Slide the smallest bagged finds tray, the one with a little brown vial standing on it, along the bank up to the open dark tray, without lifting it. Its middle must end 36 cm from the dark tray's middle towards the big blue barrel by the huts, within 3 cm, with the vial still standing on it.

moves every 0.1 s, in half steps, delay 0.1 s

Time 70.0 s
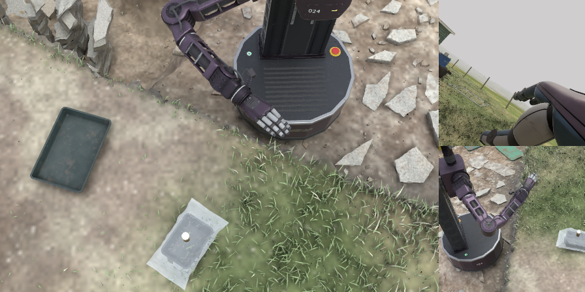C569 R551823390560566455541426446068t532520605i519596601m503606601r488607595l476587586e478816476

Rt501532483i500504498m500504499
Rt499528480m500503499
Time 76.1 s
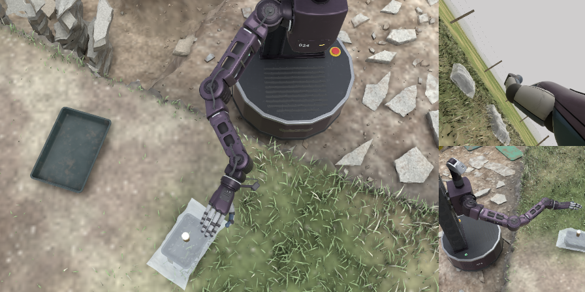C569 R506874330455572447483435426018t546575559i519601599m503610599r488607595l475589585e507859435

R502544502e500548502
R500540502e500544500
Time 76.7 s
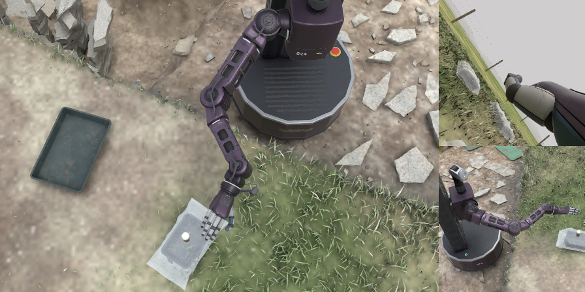C569 R506887330455572447483435426018t546575559i519601599m503610599r488607595l475589585e507873435

R500544502e500546502
R502540502e500542500
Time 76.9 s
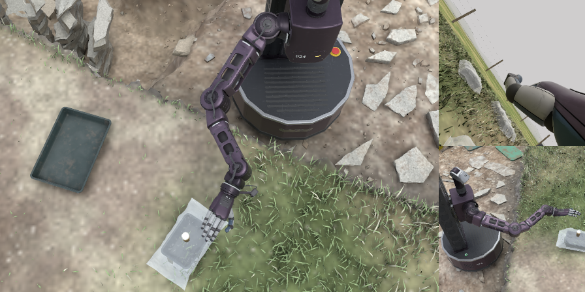C569 R506892330455572447483435426018t546575559i519601599m503610599r488607595l475589585e507878435

R502540500e500540500
R502538500e500540500
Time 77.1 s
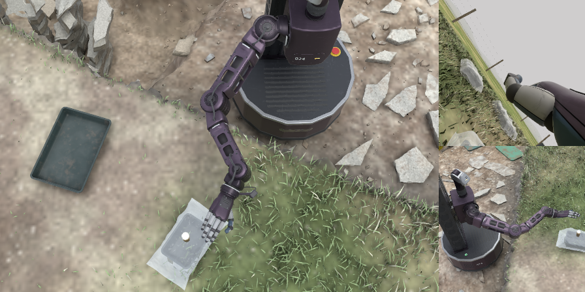C569 R506896330455572447483435426018t546575559i519601599m503610599r488607595l475589585e507882435

R500538500e498540500
R500538502e498544500
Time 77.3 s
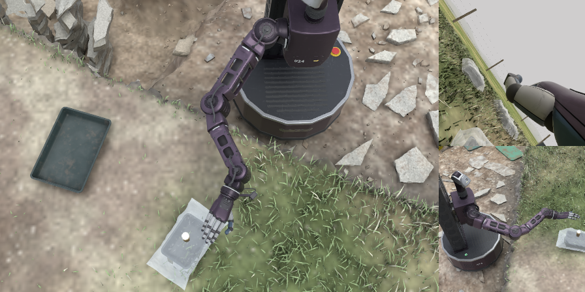C569 R506900330455572447483435426018t546575559i519601599m503610599r488607595l475589585e507886435

R500536502e498544500
R502528500e500538500
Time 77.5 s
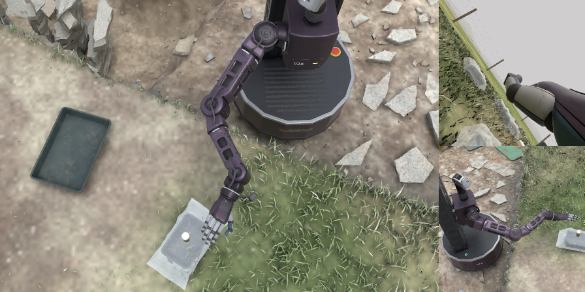C569 R506904330455572447483435426018t546575559i519601599m503610599r488607595l475589585e507890435

R502520500e500526500
R502510500e500514500
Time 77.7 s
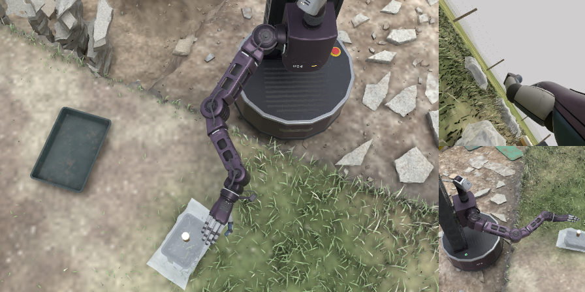C569 R506907330455572447483435426018t546575559i519601599m503610599r488607595l475589585e507894435

hold
hold
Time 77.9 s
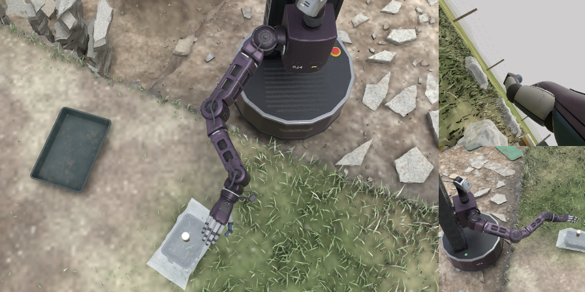C569 R506908330455572447483435426018t546575559i519601599m503610599r488607595l475589585e507896435

R500500502
hold
Rt499500500
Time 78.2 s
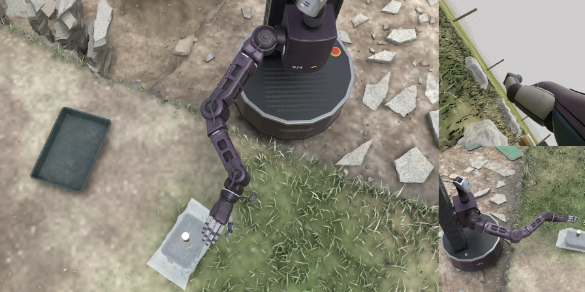C569 R506908330455572447483435426018t546575559i519601599m503610599r488607595l475589585e507896435

hold
R500508498502500498500
R497524495505502497500
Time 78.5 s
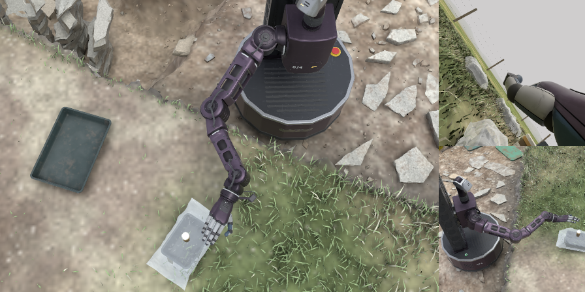C569 R506908330455572447483435426018t545575559i519601599m503610599r488607595l475588585e506896435

R492546490511502494500
R488562488516504493500
